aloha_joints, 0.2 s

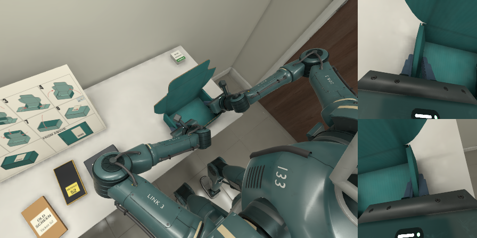R joints 76 46 -114 122 24 -67 96, 435 -165 26, 58 3 -81, 5 -100 0, 9. L joints 78 22 -114 118 30 -82 113, 412 53 38, 59 1 -81, 3 -100 2, 23. Torso joints 424. Base. Camera 239 273 750, 25 -33 -91, -59 -80 13
[1.359, 0.392, -1.989, 2.065, 0.526, -1.433, 1.972, 0.21, 1.323, 0.809, -1.981, 2.132, 0.412, -1.170, 1.674, 0.08, 0.424, 0.000, 0.000, 0.000]

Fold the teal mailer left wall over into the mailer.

[1.350, 0.378, -2.013, 2.011, 0.556, -1.438, 1.939, 0.12, 1.307, 0.801, -1.988, 2.118, 0.396, -1.162, 1.684, 0.00, 0.423, 0.000, 0.000, 0.000]
